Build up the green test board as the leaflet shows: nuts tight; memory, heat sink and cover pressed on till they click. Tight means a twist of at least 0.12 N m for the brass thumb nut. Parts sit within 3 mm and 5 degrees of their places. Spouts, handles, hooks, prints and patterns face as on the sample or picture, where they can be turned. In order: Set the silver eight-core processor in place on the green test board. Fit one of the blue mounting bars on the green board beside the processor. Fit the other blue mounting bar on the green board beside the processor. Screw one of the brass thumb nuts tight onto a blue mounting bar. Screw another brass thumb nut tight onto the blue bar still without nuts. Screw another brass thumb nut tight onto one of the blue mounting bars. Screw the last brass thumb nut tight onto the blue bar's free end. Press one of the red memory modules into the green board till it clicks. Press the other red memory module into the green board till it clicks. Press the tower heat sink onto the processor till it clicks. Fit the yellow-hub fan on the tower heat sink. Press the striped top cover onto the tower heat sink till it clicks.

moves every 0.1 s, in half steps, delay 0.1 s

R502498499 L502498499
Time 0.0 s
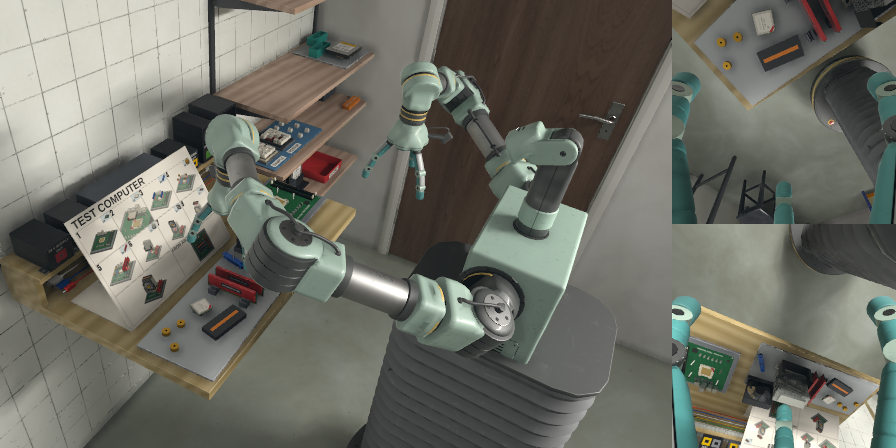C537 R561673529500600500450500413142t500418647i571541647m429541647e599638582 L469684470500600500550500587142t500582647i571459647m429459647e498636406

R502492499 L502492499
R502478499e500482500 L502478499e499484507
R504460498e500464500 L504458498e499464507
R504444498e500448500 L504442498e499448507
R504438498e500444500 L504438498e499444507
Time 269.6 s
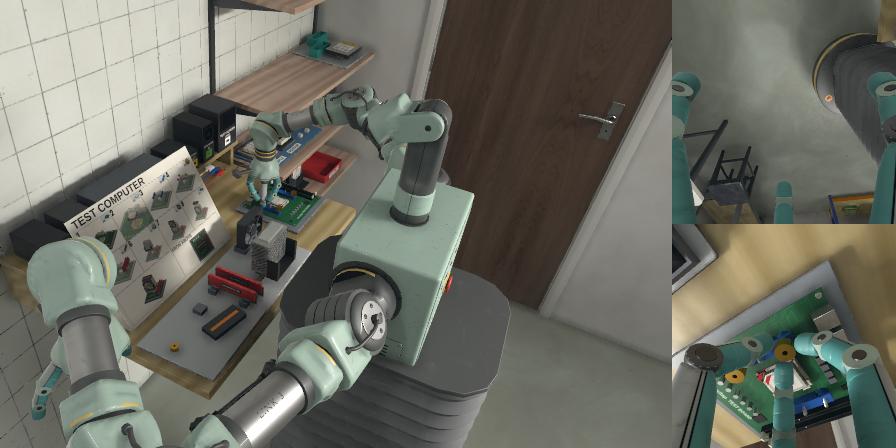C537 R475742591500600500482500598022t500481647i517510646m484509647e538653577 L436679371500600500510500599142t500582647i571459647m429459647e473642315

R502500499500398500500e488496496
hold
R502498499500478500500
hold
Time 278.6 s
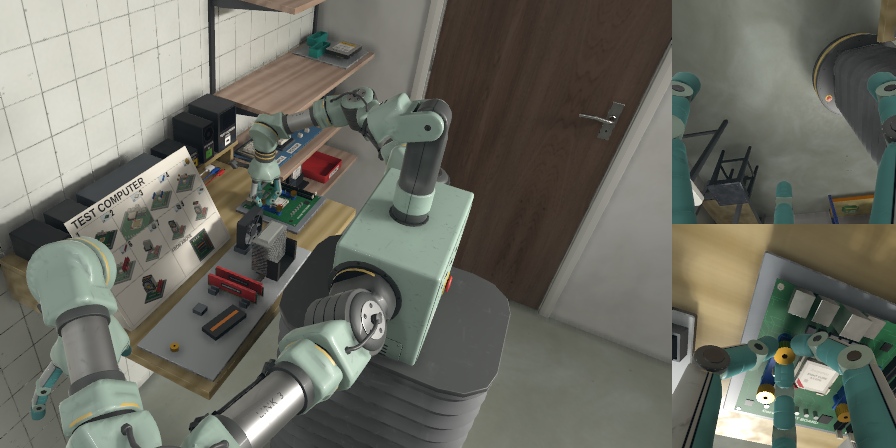C537 R475743590500600500572500570014t500486646i514507646m488508646e538654577 L436679371500600500510500599142t500582647i571459647m429459647e473642315

R504498500500648500500
R504496500500648500500
R504496500500648500500
R504496499500646500500
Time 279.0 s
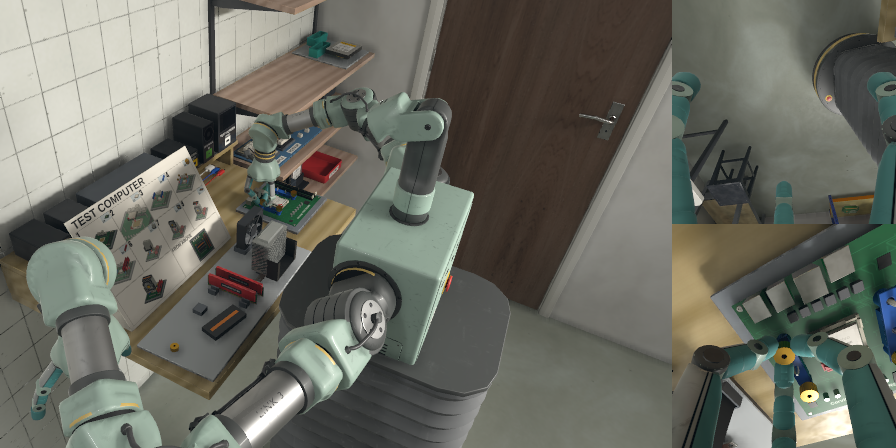C537 R475743591500600500600500494014t500486646i514507646m487507646e539655577 L436679371500600500510500599142t500582647i571459647m429459647e473642315

R504496499500646500500
R504496499500646500500
R504496499500646500500
R504496499500646500500e497504499
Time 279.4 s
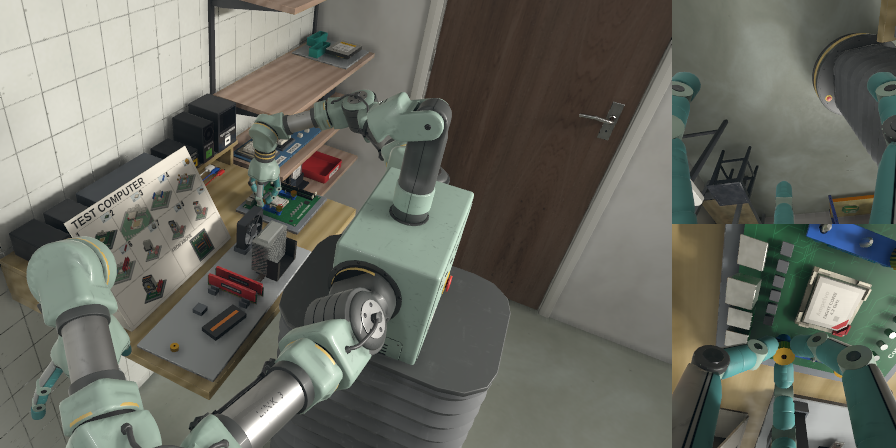C537 R475743591500600500564500423014t500486646i513507646m487507646e539657578 L436679371500600500510500599142t500582647i571459647m429459647e473642315

R504496499500646500500
R504496499500646500500
R504496499500646500500i490496495
R504496499500646500500
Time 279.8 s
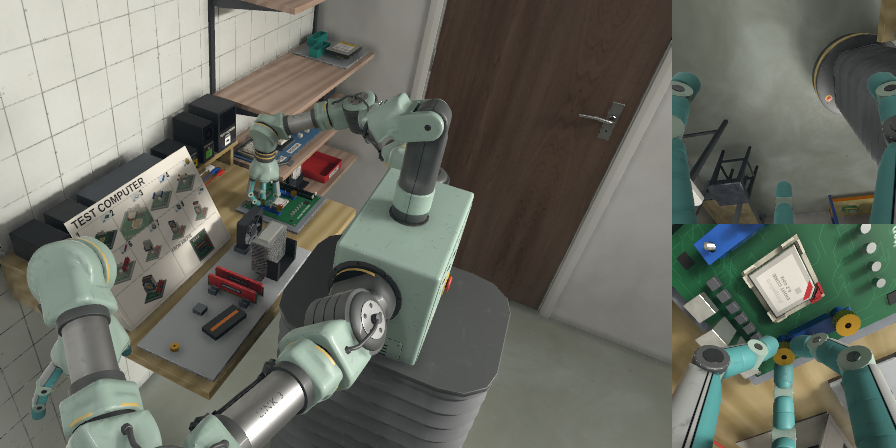C537 R475744591500600500498500400014t500486646i513508646m487507646e540657578 L436679371500600500510500599142t500582647i571459647m429459647e473642315

R504496499498646501500
R504496499500646500500
R502496499500648500500e495504498
R502496499500648500500
